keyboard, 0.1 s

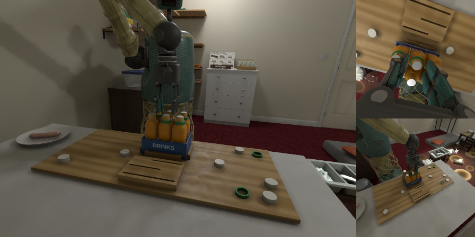R -34 170 630, 0 100 0, -97 0 23, 42. Camera 373, 1 32 95, 100 -3 0

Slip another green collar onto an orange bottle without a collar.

> d15 r3 s14 z14
